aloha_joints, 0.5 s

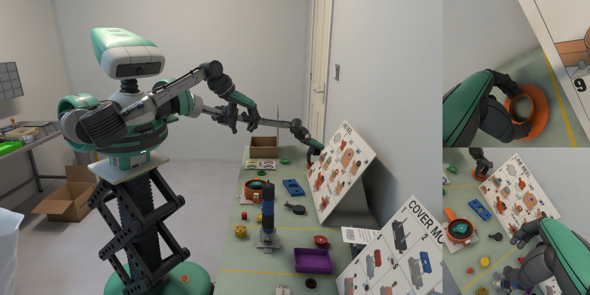R joints 106 18 -74 88 89 -73 14, 487 101 343, 0 0 -100, 52 86 0, 38, tips 15 20 124, 24 73 126, 6 74 125, -10 40 66, -21 39 60. L joints 36 63 -22 56 45 -51 34, 519 682 24, 1 2 -100, -69 -72 -2, 50, tips 15 -14 124, 24 -79 125, 6 -79 125, -10 -40 64, -21 -39 58. Torso joints 239. Base. Camera 1037 -684 621, -60 73 -33, 78 62 -5
[0.628, 1.092, -0.388, 0.980, 0.782, -0.889, 0.585, 0.52, 0.015, -0.014, 0.124, 0.024, -0.079, 0.125, 0.006, -0.079, 0.125, -0.010, -0.040, 0.064, -0.021, -0.039, 0.058, 1.850, 0.310, -1.288, 1.545, 1.559, -1.274, 0.247, 0.40, 0.015, 0.020, 0.124, 0.024, 0.073, 0.126, 0.006, 0.074, 0.125, -0.010, 0.040, 0.066, -0.021, 0.039, 0.060, 0.239, 0.000, 0.000, 0.000]

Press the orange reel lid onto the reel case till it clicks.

[0.612, 1.136, -0.367, 1.048, 0.803, -0.933, 0.600, 0.37, 0.016, -0.031, 0.122, 0.023, -0.069, 0.124, 0.006, -0.071, 0.123, -0.010, -0.040, 0.059, -0.021, -0.040, 0.054, 1.851, 0.312, -1.287, 1.547, 1.559, -1.274, 0.248, 0.40, 0.015, 0.021, 0.124, 0.024, 0.073, 0.125, 0.006, 0.074, 0.125, -0.010, 0.040, 0.066, -0.021, 0.039, 0.060, 0.239, 0.000, 0.000, 0.000]
